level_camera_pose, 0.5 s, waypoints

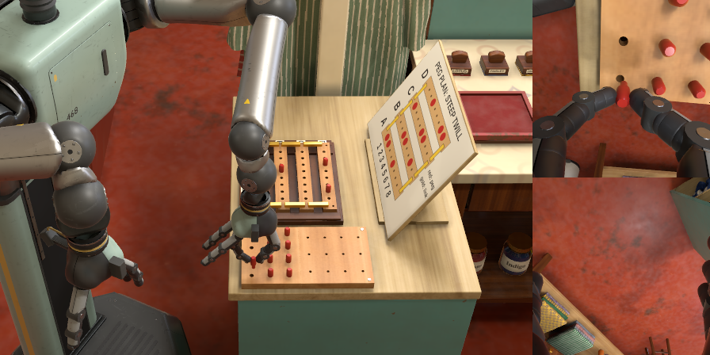R -255 1018 811, 0 100 0, 44 0 90, 126, tips 0 -75 145, 23 74 147, 0 74 147, -23 74 147. L -15 1246 1124, -3 100 0, 100 3 2, 9, tips 0 15 145, 23 -97 134, 0 -11 147, -23 -98 133. Base. Camera 1300, 1 67 74, 100 -1 0
R436755453500600500544500590126t500500500i500500500m500500500r500500500 L496811531497600500600503502009t500500500i500500500m500500500r500500500 B500500500

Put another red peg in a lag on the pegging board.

R436754453500600500544500590126 L514810554496600501600504502000t500496499i500502501m500506498r500501501
